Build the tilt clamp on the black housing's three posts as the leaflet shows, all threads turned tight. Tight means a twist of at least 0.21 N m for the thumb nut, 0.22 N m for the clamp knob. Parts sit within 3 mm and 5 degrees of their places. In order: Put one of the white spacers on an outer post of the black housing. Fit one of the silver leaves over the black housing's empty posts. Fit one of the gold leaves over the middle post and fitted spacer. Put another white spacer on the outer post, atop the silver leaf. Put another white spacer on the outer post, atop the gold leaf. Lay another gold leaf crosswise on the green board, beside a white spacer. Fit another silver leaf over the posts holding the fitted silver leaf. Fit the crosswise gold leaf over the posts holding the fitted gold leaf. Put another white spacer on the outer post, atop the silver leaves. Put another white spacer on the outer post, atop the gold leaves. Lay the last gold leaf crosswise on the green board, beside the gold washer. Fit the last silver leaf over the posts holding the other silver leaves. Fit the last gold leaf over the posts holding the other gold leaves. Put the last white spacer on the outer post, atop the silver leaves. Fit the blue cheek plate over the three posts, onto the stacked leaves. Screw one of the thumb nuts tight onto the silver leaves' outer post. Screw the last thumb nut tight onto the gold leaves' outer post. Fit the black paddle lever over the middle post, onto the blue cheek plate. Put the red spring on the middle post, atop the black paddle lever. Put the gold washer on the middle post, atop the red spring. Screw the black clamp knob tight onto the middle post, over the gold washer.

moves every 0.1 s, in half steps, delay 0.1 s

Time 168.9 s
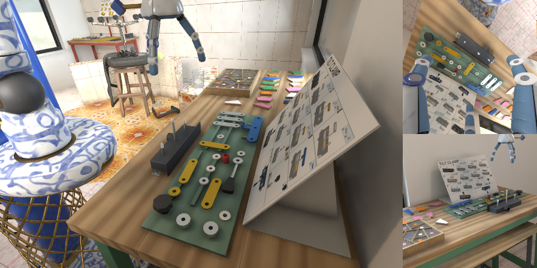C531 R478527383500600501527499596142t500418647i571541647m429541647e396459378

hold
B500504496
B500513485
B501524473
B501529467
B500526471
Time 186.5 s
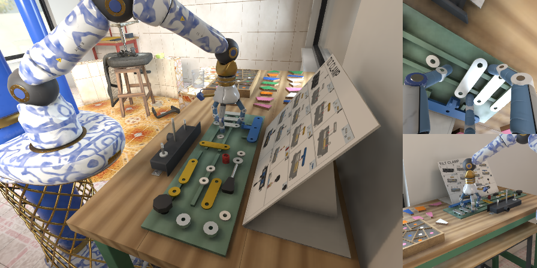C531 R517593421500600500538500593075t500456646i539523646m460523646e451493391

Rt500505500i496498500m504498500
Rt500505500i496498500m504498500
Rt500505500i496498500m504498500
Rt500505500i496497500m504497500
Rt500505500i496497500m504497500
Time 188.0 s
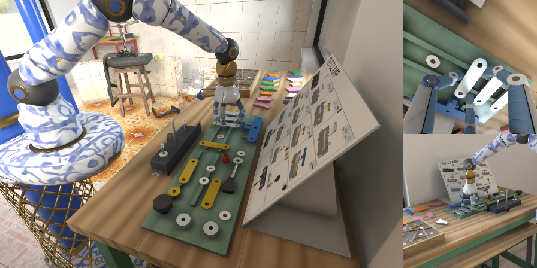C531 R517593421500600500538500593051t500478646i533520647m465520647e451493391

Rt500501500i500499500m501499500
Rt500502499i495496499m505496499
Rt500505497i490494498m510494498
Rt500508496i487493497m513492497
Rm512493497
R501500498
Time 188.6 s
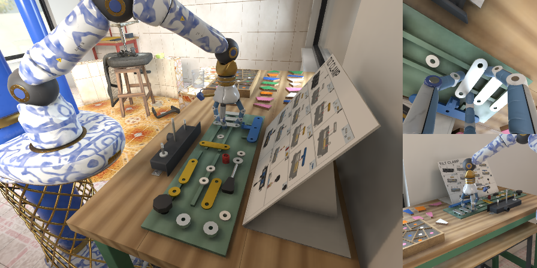C531 R517593421500600500538500593047t500481646i532519647m466519647e451493391

hold
hold
R501486498
R495470496500506500500
R478458490500530500500
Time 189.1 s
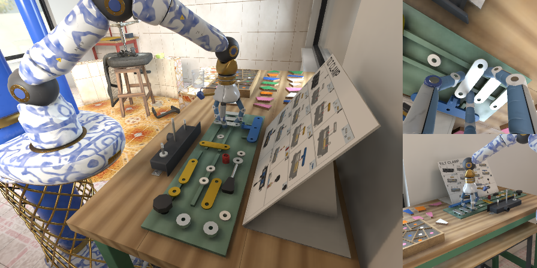C531 R517592421500600500538500592043t500481646i529519646m470519646e450493391

R458454480500556500500t500508497i496493498m504495499
R441452470500576500500
R432452464500588500500i499492498m501494499
R430454464500592500500
R430454466500596500500
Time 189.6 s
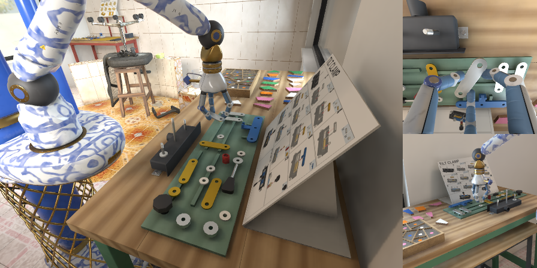C531 R503579414501600500585499553040t500480646i526517645m473518646e438479390

R428454465499596502500
R431456466499590502500i499493499m500493499
R443464470499578502500
R453470476499564502500
R469482485499540502500
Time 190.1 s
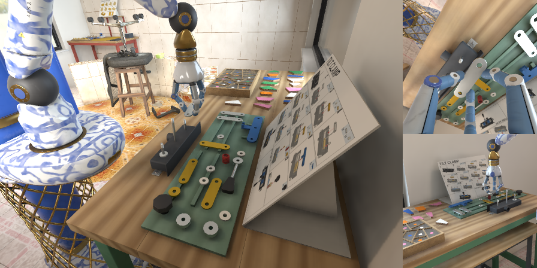C531 R486568405501600500597499474040t500480647i527517645m472517645e418465392

R486490493500518500500i500492499m500493499
R494496498500506500500
hold
R500500500
Ri500493499m499493499
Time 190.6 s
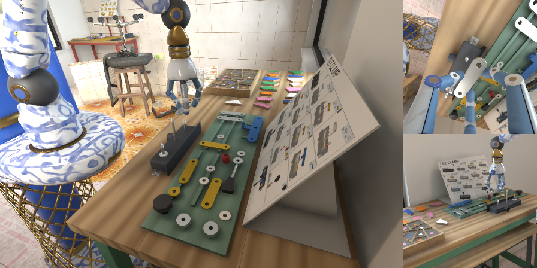C531 R483567404501600500592499461040t500479647i527516645m472517645e413463392

hold
hold
R489498494499500497500
R481500489496500494500
R477500487494500493500
R479502488496498494500
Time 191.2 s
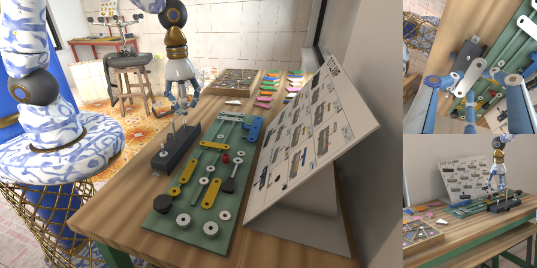C531 R481567402503600498592497461040t500479647i527516645m472517645e410462392

R484502492498498495500
R489502494497500497500
R494506498
R500506500
R500508500
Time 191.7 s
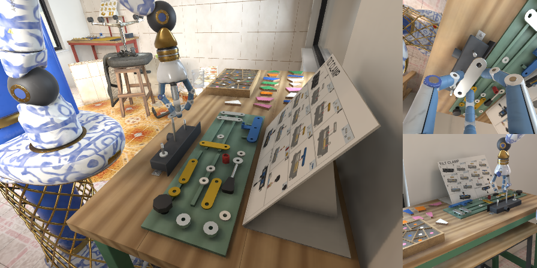C531 R477568400506600495592492462040t500479647i527516645m472517645e406460393

R500508500
hold
Rt500511495
Rt500509496i494496498m506497498
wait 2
R500510500
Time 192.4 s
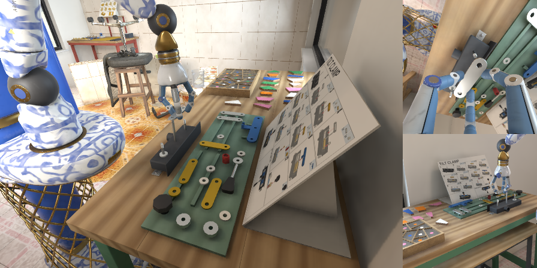C531 R478569400506600495592492462039t500480646i525518645m473517645e407461393

R498520499i497493498m503495499
R498518499
R500512500
Ri496495499
hold
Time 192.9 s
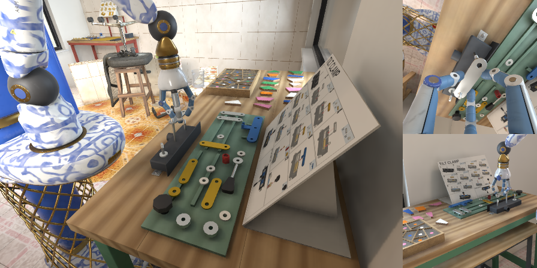C531 R477573400506600495592493462038t500480646i525517645m475518645e409461393

hold
hold
hold
R499510502501498498500
R499522502
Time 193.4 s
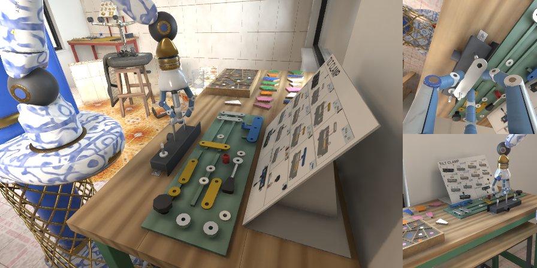C531 R477574400507600495592492463038t500480646i525518645m475517645e410462393

R500526500500498500500
R500524500
R500518500
R500512500
hold
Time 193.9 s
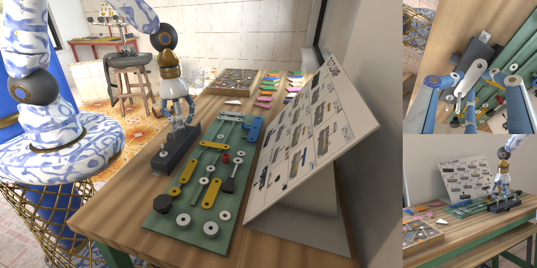C531 R477580400507600496593492463038t500480646i525518645m474517645e413463393

hold
hold
Ri497493498m503496499
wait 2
R500510500
R498518499
R498518499
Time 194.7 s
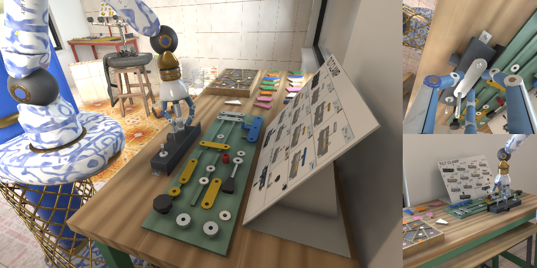C531 R477582400507600496593492463038t500480646i525517645m475517645e414464393

R500512500
R500506500
hold
hold
hold
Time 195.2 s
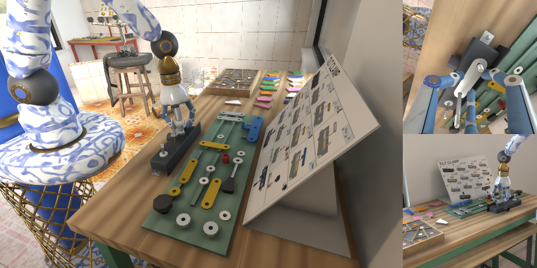C531 R477584400507600495593492463038t500480646i525517645m475518645e416464393

hold
R500510500
R500520500501500503500
R503518499506500513500
R504510500509500521500
R503504499507500515500i496495499
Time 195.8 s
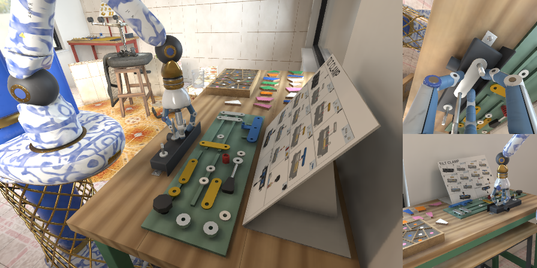C531 R477587400501600498593499463038t500480646i525517645m475518645e419466392

hold
R500498500
hold
hold
Rt500502498i499496499m500497500
Rt500491500i504499500m496499501
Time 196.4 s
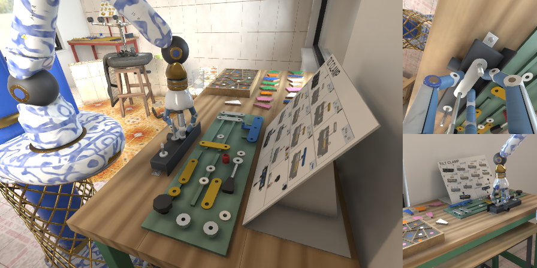C531 R477587400496600500593504463038t500480646i525518645m475518645e423468390

Rt500484500i507501501m494501501
Rt500484500i507502501m494502501
Rt500490500i507502501m495502501
hold
Ri505501501m499500500
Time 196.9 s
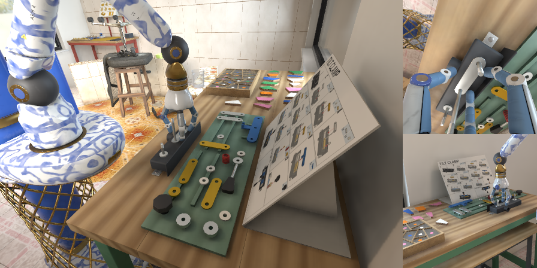C531 R477587400496600500593504463057t500463646i531518646m468519646e422467390

R500498500t500497500i507503501m497501500
R500484500t500491500i513506501m492504500
R500464500i513507500
R506442496500496500500i505503500
R518432492500488500500i499500499m497502500
R550456480500468500500
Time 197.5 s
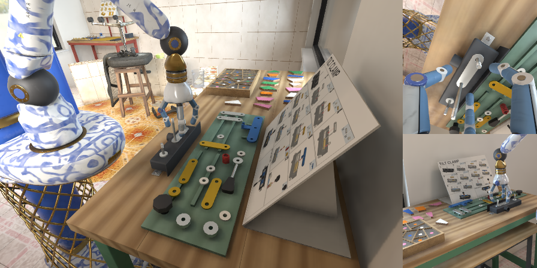C531 R478580400496600500593504464078t500454646i544524647m461522647e418465390

R580488468500446500500i497499500
R601510456500426500500
R605518453501414498500
R585522461501408496500
R561524473501404496500
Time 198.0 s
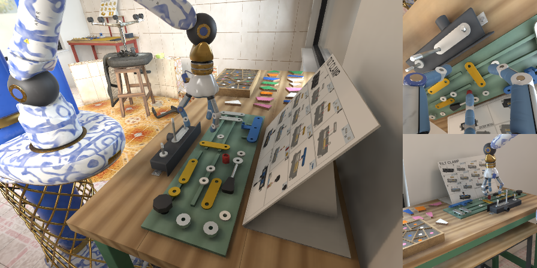C531 R499576391497600499598504517077t500454646i541523647m460523647e430473384

R526524488503402497500e519524460
R499524497503404497500
R484526503503420497500
R481528506501438498500
R488524504500466500500
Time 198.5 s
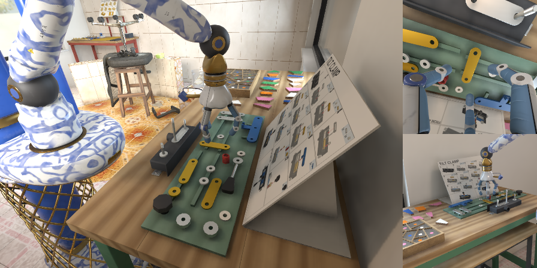C531 R505583388500600500551500586077t500454646i540523647m460523647e436479375

R496516500500490500500
R500508500
R500502500
hold
hold
hold
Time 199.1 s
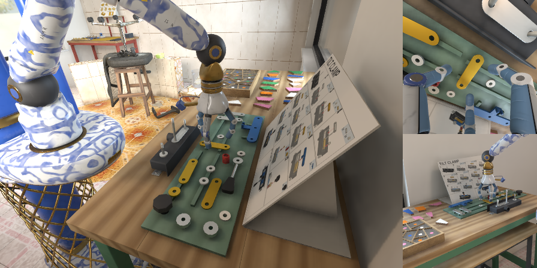C531 R504587389500600500537500593077t500454646i540523647m460523647e436480374

R503514499
R503530499500502500500
R503534499
R500528500
hold
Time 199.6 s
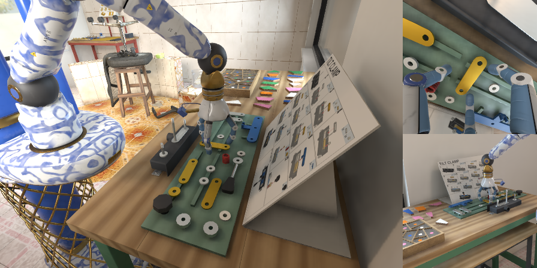C531 R504593388500600500538500592077t500454646i540523647m460523647e439483373

R500504500
hold
R500500500t500505500i496498500m504497500
hold
hold
Rt500504500i496498500m504498500
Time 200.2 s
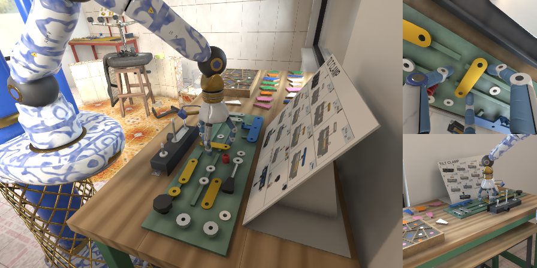C531 R504593388500600500538500593071t500458646i539522647m462521647e439483373

Rt500504500i496498500m505498500
Rt500504500i495497500
Rt500504500m505498500
Rt500504500i495497500m501500500
Rt500504501i495497500
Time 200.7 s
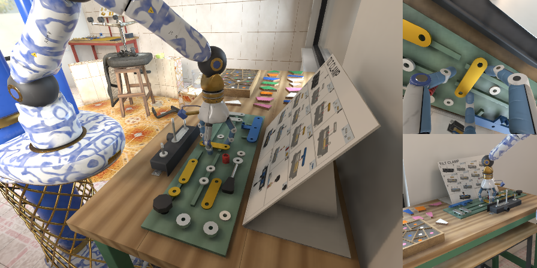C531 R504593388500600500538500593061t500463646i535520647m466520647e439483373

Rt500504501i495497500
Rt500505500i499500500
Rt500506500
Rt500506500
Rt500505500
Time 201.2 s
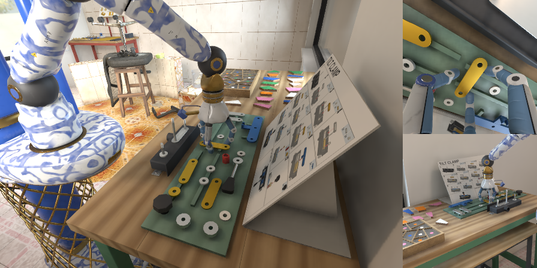C531 R504593388500600500538500592056t500471647i534520647m466520647e439483373

Rt500506500
Rt500506500
Rt500506500
Rt500506500
Rt500506500
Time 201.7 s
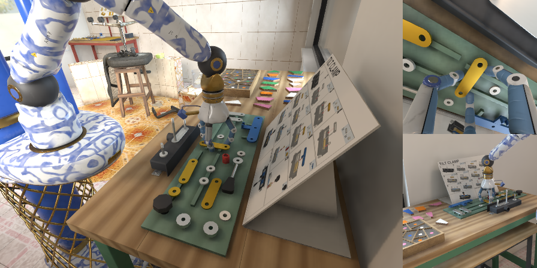C531 R504593388500600500538500592051t500479647i534520647m466520647e439483373

Rt500502499i498498499m502499499
Rt500504497i493496498m507496498
Rt500507496i488493497m511493497
Rt500508496i487492496m513492497
hold
Ri488493497m512493497
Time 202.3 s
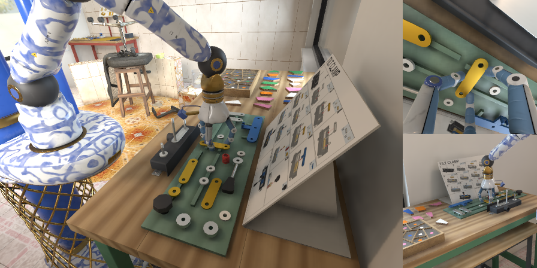C531 R504593388500600500538500593047t500482646i532519646m467519646e439483373

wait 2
R500486500
R499468497500506500500
R493450491500528500500
R487438483500554500500t500509497i495493498m504494499
R479434477500576500500t500509497i498493499m501494499
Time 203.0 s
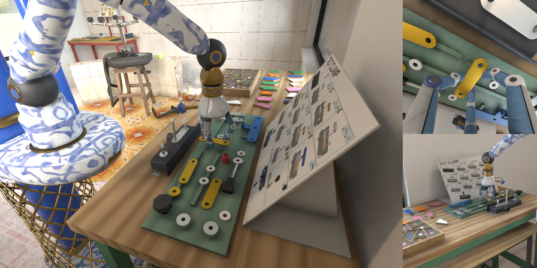C531 R503587387500600500546500589039t500481646i526518645m474519645e436480374

R468438477500588500500
R454444479500592500500i499492499m501493499
R444452484500592500500
R429462491500594500500
R417472495499590502500m501492499
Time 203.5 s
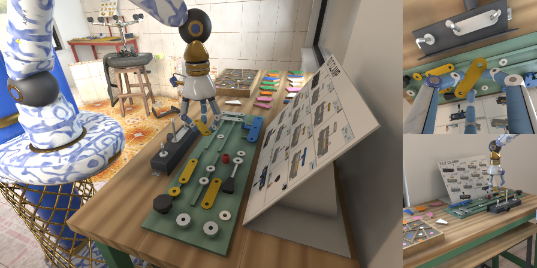C531 R494572382501600500596499529040t500480647i527517646m473518645e422468380

R422482499499576502500
R435488502501560503500
R459494502501538503500i494495498m505495498
R478496501499518502500
R494498500500506500500
